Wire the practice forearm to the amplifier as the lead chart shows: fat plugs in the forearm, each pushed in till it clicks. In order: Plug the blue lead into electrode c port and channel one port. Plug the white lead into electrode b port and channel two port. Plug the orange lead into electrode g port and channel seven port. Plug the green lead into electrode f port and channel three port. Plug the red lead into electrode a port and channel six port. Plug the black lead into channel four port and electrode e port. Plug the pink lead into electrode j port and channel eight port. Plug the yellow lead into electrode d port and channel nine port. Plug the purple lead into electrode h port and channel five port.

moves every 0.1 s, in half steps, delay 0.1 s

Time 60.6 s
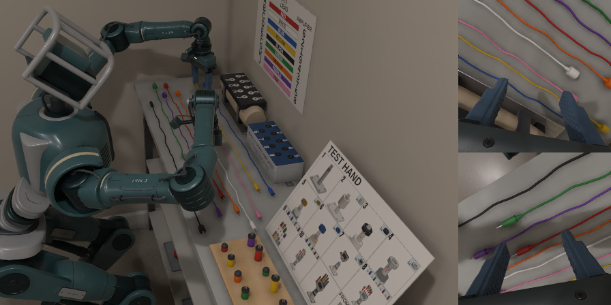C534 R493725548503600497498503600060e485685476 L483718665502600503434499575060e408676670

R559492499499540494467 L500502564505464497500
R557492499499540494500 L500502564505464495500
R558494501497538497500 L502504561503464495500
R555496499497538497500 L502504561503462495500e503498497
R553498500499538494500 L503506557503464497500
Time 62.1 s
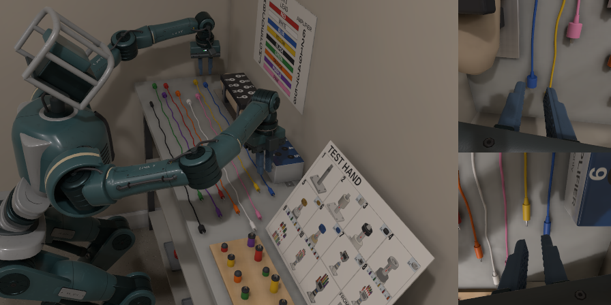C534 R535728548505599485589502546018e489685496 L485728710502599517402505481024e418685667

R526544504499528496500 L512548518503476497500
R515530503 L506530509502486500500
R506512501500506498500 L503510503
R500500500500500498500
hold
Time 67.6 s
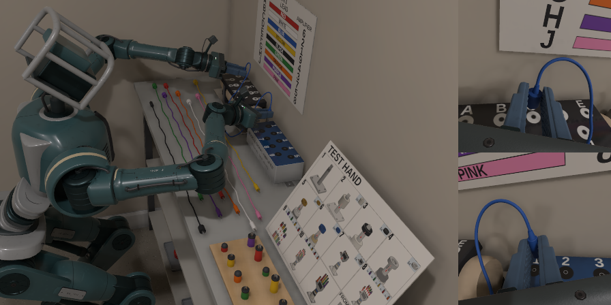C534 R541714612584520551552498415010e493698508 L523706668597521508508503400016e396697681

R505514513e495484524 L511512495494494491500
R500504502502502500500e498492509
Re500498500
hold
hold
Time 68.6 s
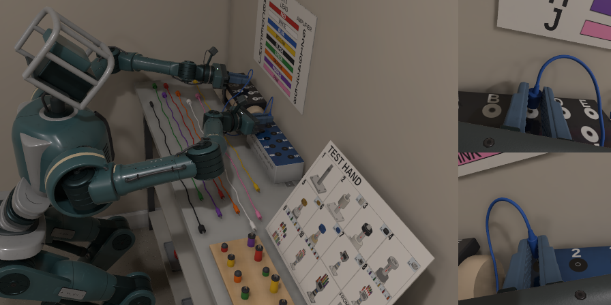C534 R541719614585517549550501413010e491693513 L524712667598517510511500401016e398704682

R500512500e497488503 L500510500
R500518500e494484512 L500514500
R500526500e493484516 L500520502
R502532500497500503500e496492509 L502528501499500504500
R502536500496500507500e499504506 L504534501498500509500
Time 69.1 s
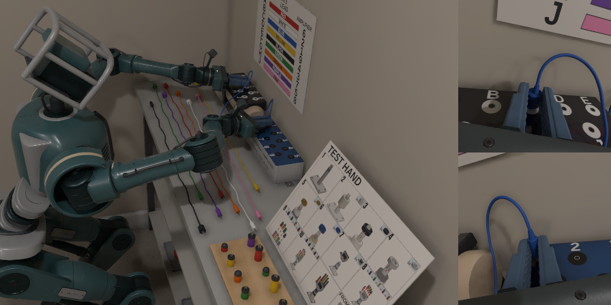C534 R541722614585515550550501414010e490689515 L524713667598515510510500401016e398706682

R504538501494500510500e501508506 L507540503498498511500
R504544501494500510500e501510506 L507546503496498511500
R502536500 L505538503
L502536501498500509500
R502526500496500507500 L502526501499500506500
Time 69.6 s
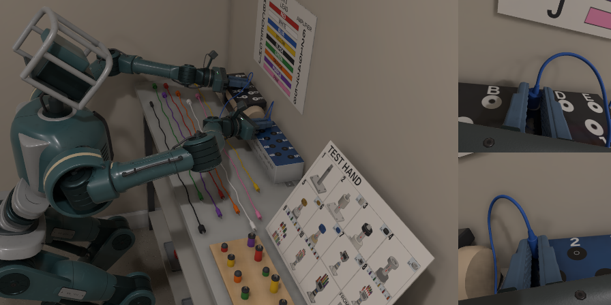C534 R541723614585516550550501414010e490689516 L524715667598517511511499401016e399706681

R502514500497500505500 L502516501499500504500
R502508500499500502500 L500510502499500502500
R502504500 L500506502
L500504502500500502500
hold
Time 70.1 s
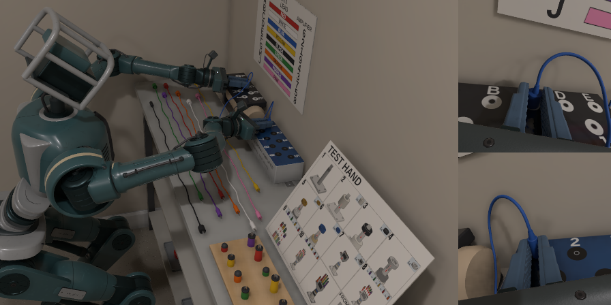C534 R541723614585516550551501414010e490689515 L524715667598517510510500401016e398706682

hold
R502504500500502500510 L500504502500500500510
R502504500500502500507 L500504502500500500507
hold
hold
R495494497 L498496499
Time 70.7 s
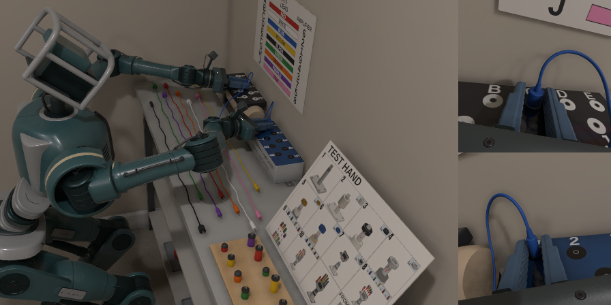C534 R541724614585517549550501413017e490689516 L524716667598517510510500401023e398707682

R485474487 L483476498
R473450471498500500500 L465450498500500502500
R463434449496498501500e489444443 L446434496503502503500
R460434433491496504500e482436424 L437434496504504509500
R464448426481492508500e474436414 L440448498510508518500
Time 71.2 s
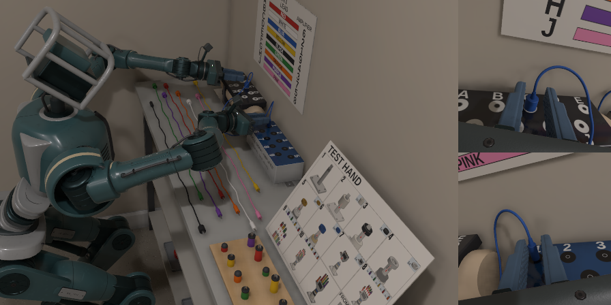C534 R536715608585518550550500414017e489682509 L518707667598518510510501401023e392701683

R470462425470488511500 L447464500516512525500
R477474427466486512500 L455478500519516528500
R479480429464486514500 L457484502519516530500e474460494
R482488432464486514500 L461492501519516530500
R485490434464486514500 L463496500519516530500
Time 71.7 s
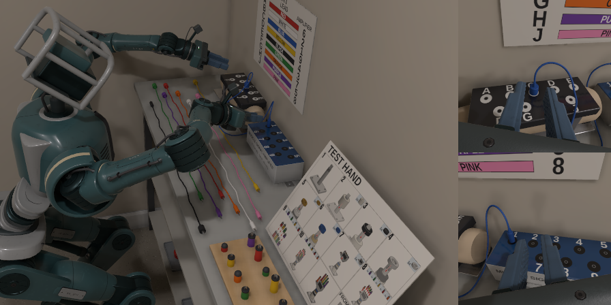C534 R529705589577538551559484421017e480668487 L504697667593537504498515401023e381690683

R487494433466486514500e463476449 L466500502519516530500
R489496435466486514500e467482456 L467502501519516530500
R489500437466486512500e477492462 L468504503519514530500
R492504438464486512500e482498467 L470506503519514530500
R490504439464486514500e488500474 L470508503519516528500
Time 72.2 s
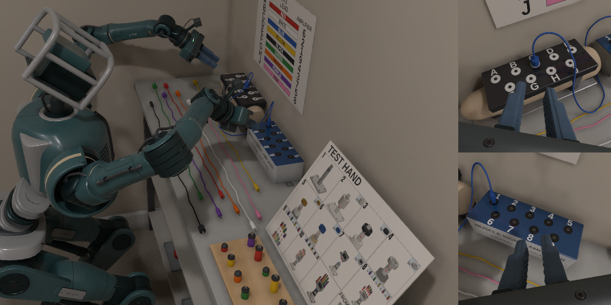C534 R526703571565562544571469437017e471662474 L495697667580561500478528407023e380685682

R490506439464484514500e489502478 L470510505519516528500
R492508438464484512500 L473512506519516530500
R494510438464486512500 L475516506519514530500
R496510439464488512500 L475518506519514528500
R497512441464486512500 L473518506519514528500
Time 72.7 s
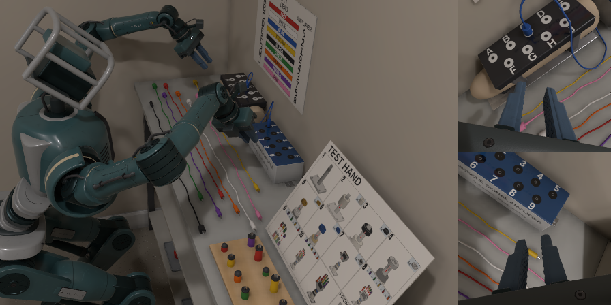C534 R523705553550582527584462461017e469663468 L486700669559581502455535418023e384680679

R497514441464486514500 L475520506519514530500
R497516441464486514500 L477522505519514530500
R497520441464486512500 L477524505519516530500
R497520443466486512500 L477524507519516528500
R499522443466486512500 L479526507519514530500
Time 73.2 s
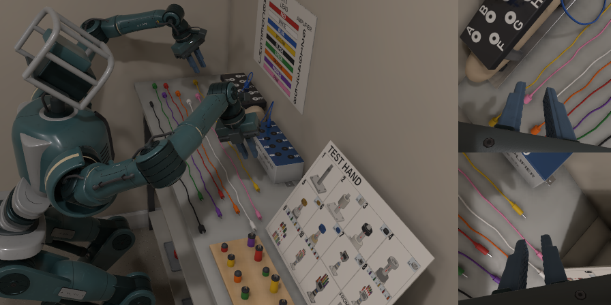C534 R522709539539592507591463482017e469664467 L480705670539592510437534431023e388677677

R499522445464488512500e511510504 L479530507519514530500
R502524446464488512500 L481532506519514528500
R500526449464486514500 L481534508519514528500e520488487
R500530449464486512500 L483534506519516528500
R503532450466486512500 L483536506519516528500
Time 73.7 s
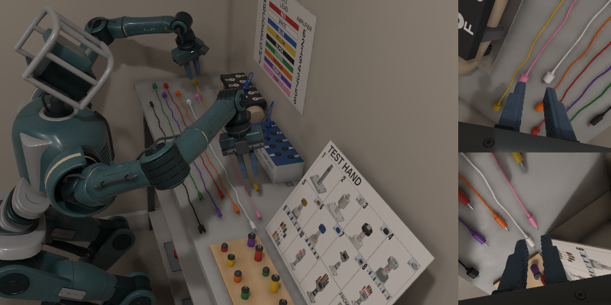C534 R522715525528594481596473504017e471666468 L475713672516596522420525446023e394674675

R504536454466486512500 L485542508519514528500
R504540456466488512500 L488546509519514530500
R505544460464486512500 L492550508519516530500
R506550466464486514500 L493556506519516528500
R507552478470488511500 L497554505516512525500
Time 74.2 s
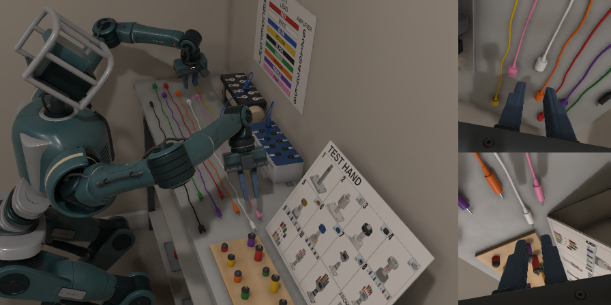C534 R523724512521587455597488523017e474667472 L471724674494592538408510462023e401674672

R507550486476490510500e520506532 L501550504513510520500
R503532493485494506500 L503532503509506510500
hold
L500500500500500500500
hold
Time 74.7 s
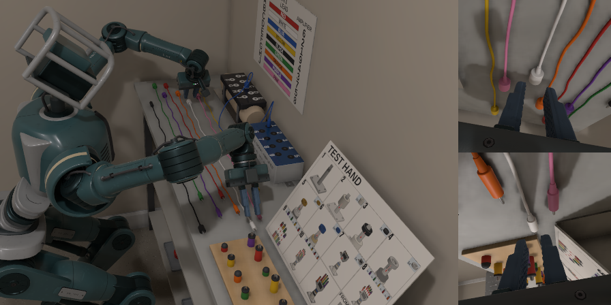C534 R524734509519578441595500531017e478669478 L471734675485586548405500469023e408677670

R502502500 L500502500498500500500
R502510500500502500500 L499512502489500496500
R503518497500504500500 L499522504480500492500
R503522497500504500500 L497528507473500490500
R503524497500504500500 L499528506473500492500
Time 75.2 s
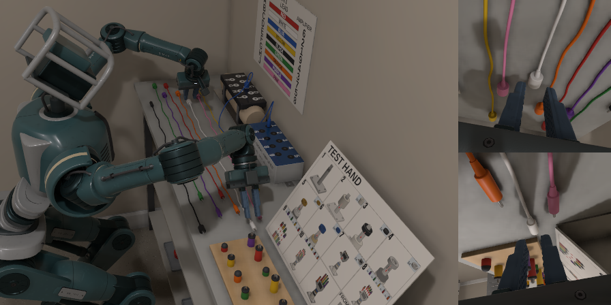C534 R524736509518579441596500530017e479670478 L471737675488591539405500469023e404680673

R501524498 L499528504483500496500
R500522500 L500524500
R500518500 L500518498
R500512500e505514495 L500512500
R500506500
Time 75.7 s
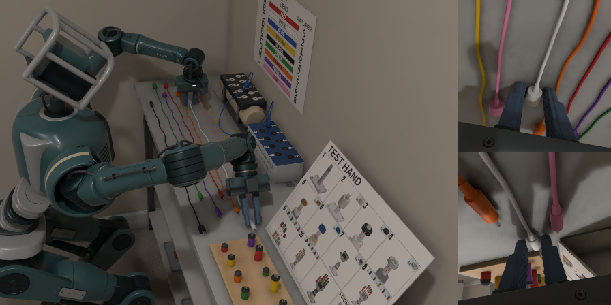C534 R525742508517578440596500528017e481672479 L471743676490595529405500469023e403683675

L500504502
hold
R500502500500500500483 L499504502500500500477
hold
L500504502
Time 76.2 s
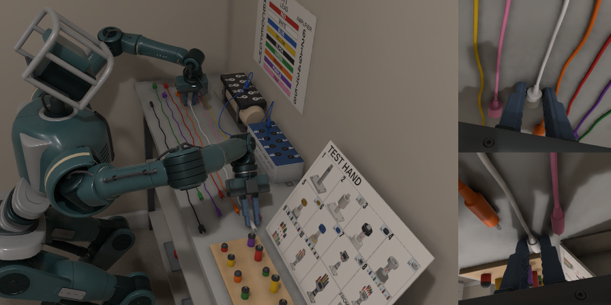C534 R524742508517579441596500528011e481674478 L470743676490595529405500469018e403683675

hold
R501490504502502500500 L504488499
R500468510 L508462498e502480491
R501442522510504498500 L516428496497498495500e503470487
R503428538521508495500 L525406494491494488500e503468485
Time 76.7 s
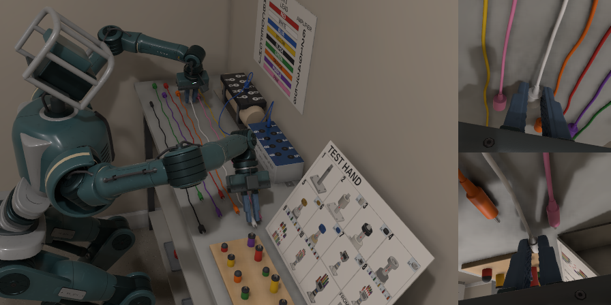C534 R524738510517579442596499527010e480673478 L471738676491595529405500469016e403682675

R506430552530514495500 L538398495484490483500e508472482
R508440560532516495500 L549400499479486478500e516474480
R509450564532514495500 L556410501476484477500
R511456565531514493500 L558422503476482475500
R511462565531516493500 L558434503475482473500
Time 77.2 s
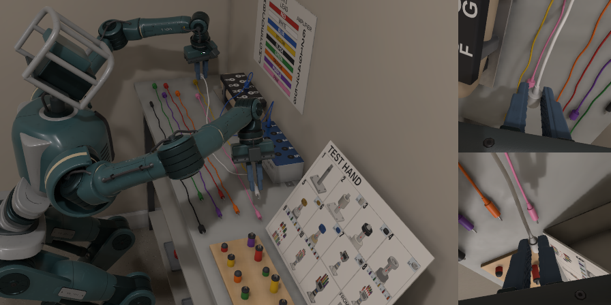C534 R527721526516592465599488512010e478667481 L485711675507599510411511455016e408674668

R511468565531514493500 L554444504475484473500
R511472567534514494500 L554450504477484472500
R511474567534514494500 L552458504475482473500
R513476567532516495500 L550466503475482473500
R512478569531516493500 L548470501475484473500
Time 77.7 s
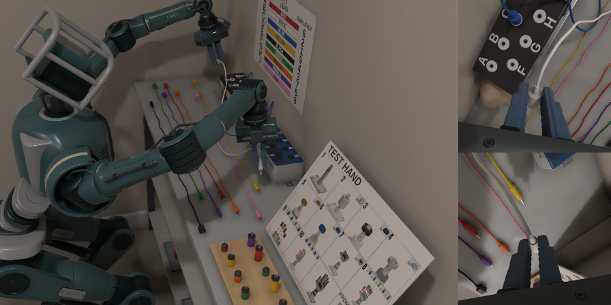C534 R529714542517598488598482495010e479667484 L498699676529595492422519440016e413674665

R514482569533514492500 L546474502475484473500
R514484569533514492500 L544478502475482473500
R514486569532514495500e501500514 L542482503475482473500
R514486569532514495500 L539488501476484475500
R514488569533516492500 L537492502475484473500
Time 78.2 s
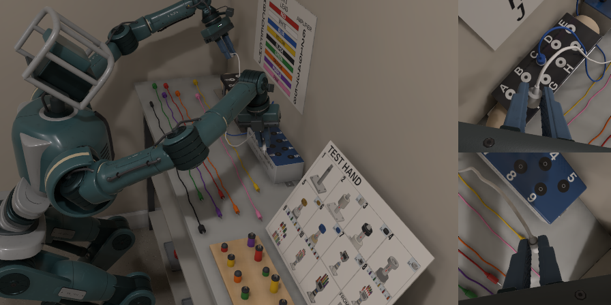C534 R533710560523596513595480476010e480667489 L509693677553582479438521424016e415677665

R513492567533516492500 L535494500475482473500
R514494569533514492500 L531500501475482473500
R515496566534514494500 L531504499475484473500
R515498566534514494500 L529508500475484473500
R515502566531514493500 L525512500473484473500
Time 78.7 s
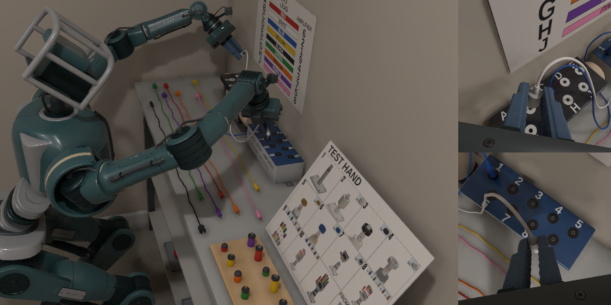C534 R537708578532587537589485458010e482669492 L518693677574561473455515412016e410684672

R517504566531514493500 L523518501473484473500
R517508564531516493500 L521524501475482473500e469536526
R518514561534516494500 L518536498478484476500
R517520558534514494500 L516552498481486480500
R518528551529512493500 L512562499484490485500
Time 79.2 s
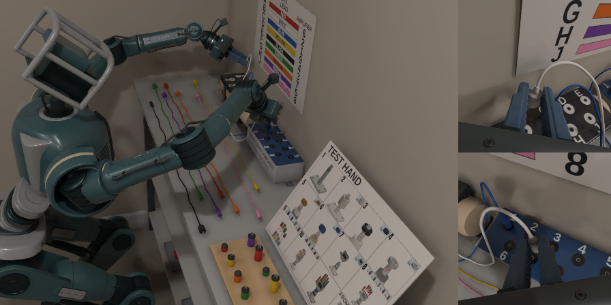C534 R541710595544571555582494443010e484672496 L524700676589537474471503404016e402694679

R515530540521510495500e505506519 L506560499
R510524524514506497500 L500548500
L502536500
R500502502 L500524500
R500498500 L500510500
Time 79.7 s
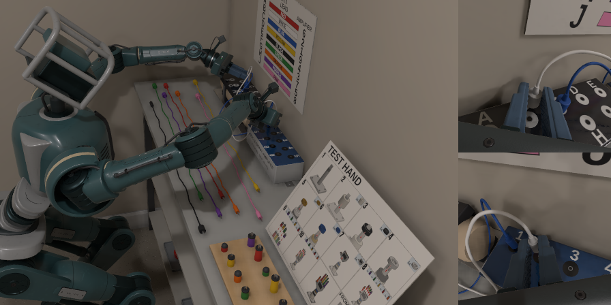C534 R544716602549562561578500438010e486674500 L525713676592531476474500403016e400703681

hold
hold
hold
hold
hold
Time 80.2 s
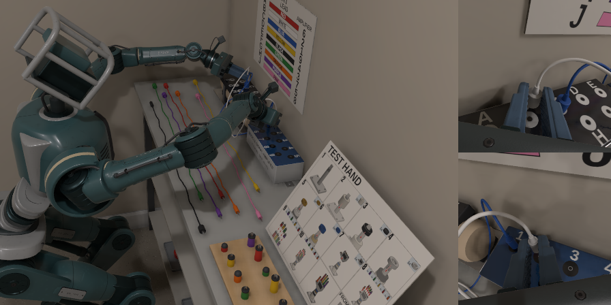C534 R544716602549562561578500438010e486674500 L525713676592530476475500403016e400704681

hold
hold
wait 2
R502512500502500500500 L496502501500502500500
R502520500 L490496502498502499500
R500522500502502500500 L482494504498500499500
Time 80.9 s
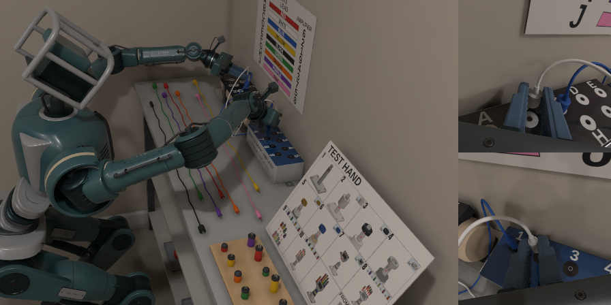C534 R544717602549561562578500438010e486675500 L524713676592529475474500403016e399704681

R498512500 L479494505
R498510500 L484498504
R500510500 L492504502
R500514500 L498508500
R500516500 L500510500
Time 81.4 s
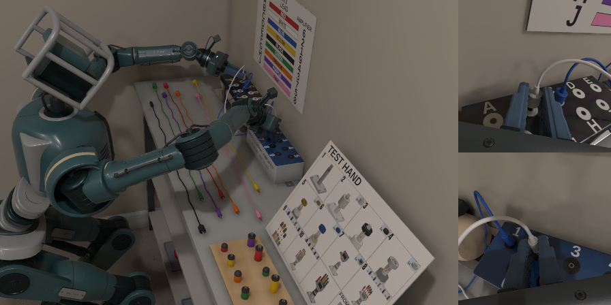C534 R544720602550560562578500437010e486675500 L521712677593529475474499403016e396704682

L500514500
R502512500 L502518500
L502518500
hold
L502514500
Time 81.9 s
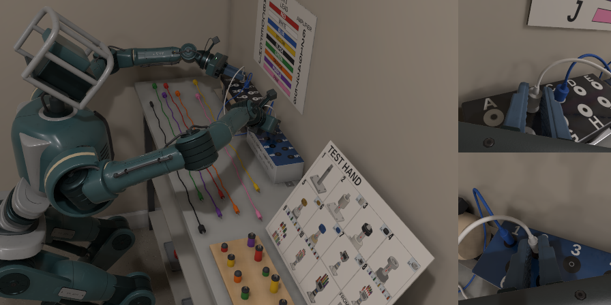C534 R544721602550560562578500437010e486676500 L521714677593527475474500403016e395705682

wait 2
R502516500 L502514500
R502522500 L502516500
R502528500497500503500 L502524500499500506500
R502532501493500506500 L502534500500502508500
R504540501492500508500 L504542499498502511500
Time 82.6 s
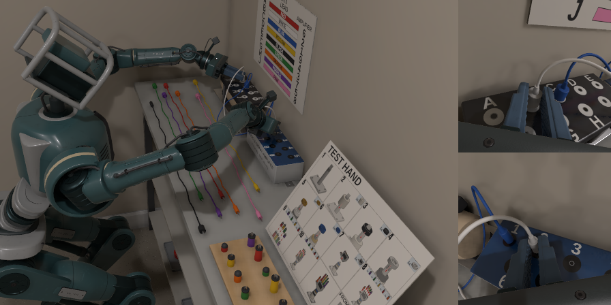C534 R544722602551559563578500437010e486676500 L521714677593527475475499403016e395706682

R504544501492500508500 L506548499499502513500
R502538500 L504540499
R501536498 L502538500
R501526498495500505500 L500528500499502506500
R502516500497500503500 L500518500501500504500
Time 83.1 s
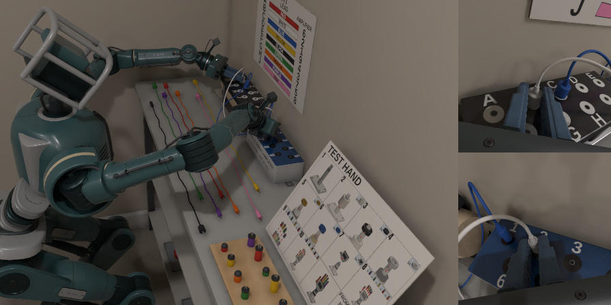C534 R544723602550560562578501437010e487677500 L521715677593528475474499403016e396706682

R502510500496502501500 L500512500501500504500
R502504500498502500500 L500508500500500502500
L500506500
hold
R502504500498500500500
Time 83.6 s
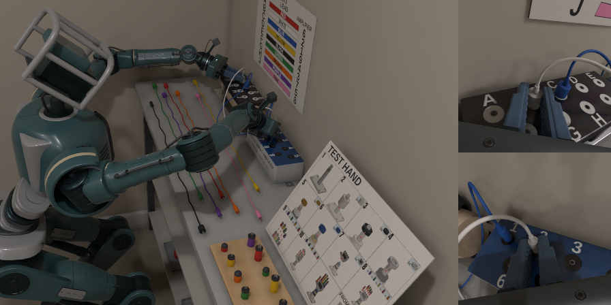C534 R544723602550560562578500437010e487677500 L521715677593528475474499403016e395706683

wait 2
R502504500498500500510 L500506500500500502510
R502504500498500500507 L500506500500500502507
R500502500
hold
R498494499 L498496500
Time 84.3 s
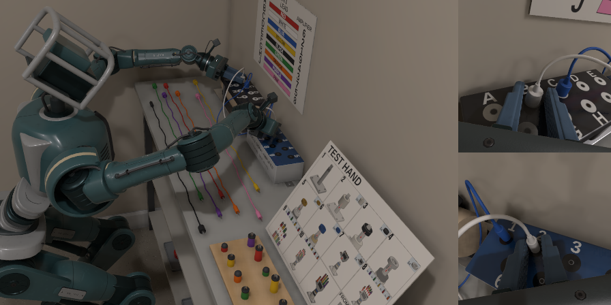C534 R544724602550561562578500437017e487677500 L521716677593529475474499403026e395706682

R493474489e491482488 L484474504
R485450479 L464448506
R473430463 L443430509503502503500
R464428451498498500500 L432432510506506509500
R459434440486494503500 L430444508514508515500
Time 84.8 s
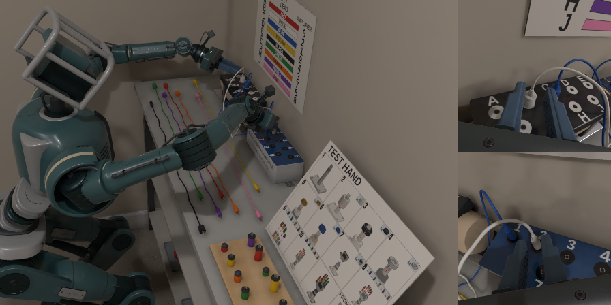C534 R541715598550561562578500437017e484672495 L514707679592530475474500403023e389702684

R458448436474488504500 L434460507521512522500
R461466437468484505500 L442478505525514527500e483464496
R465478438466482506500 L446486506527514527500
R468488442466484506500 L452492505527514527500
R470492443466484506500 L454498507525514527500
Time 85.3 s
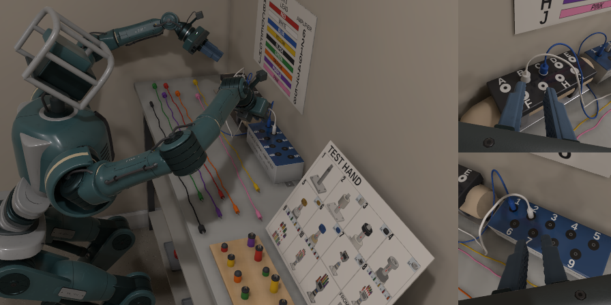C534 R531702582542574552584490447017e479667483 L497697680582551474463511408023e382693684

R473498445466484506500e486484493 L456502506525514527500
R475502446466484506500 L456506506525514527500
R477506446466484506500 L458510506527514527500
R478508448466484506500 L461512507527514527500
R480510447466484506500 L463514509525512527500
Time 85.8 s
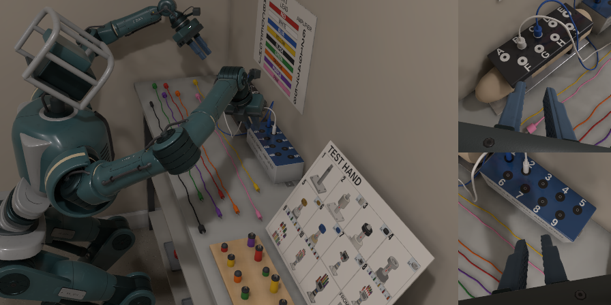C534 R523701565531590531592481466017e475664480 L484698682562576480446522418023e383687682

R480512449466484506500 L463516509525512529500
R482514449466484506500 L463518507525514527500
R482516451466484506500 L463520509525514527500
R485520452466484506500 L465524508525514527500
R486522450466484506500 L467526508527514527500
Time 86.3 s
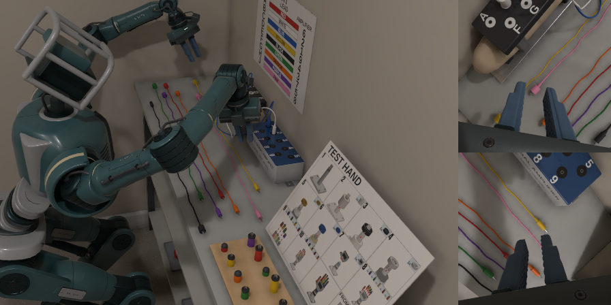C534 R519704553524597509596478484017e474663480 L475701684541591491433524430023e385684681

R487524452466484506500 L469528509527514527500e505486495
R487524454466486506500 L470528511525514527500e505486495
R487528454466484506500 L470532511525514527500
R490530455466484506500e497496505 L472536511525514527500
R492534455468484505500 L474538510527512527500
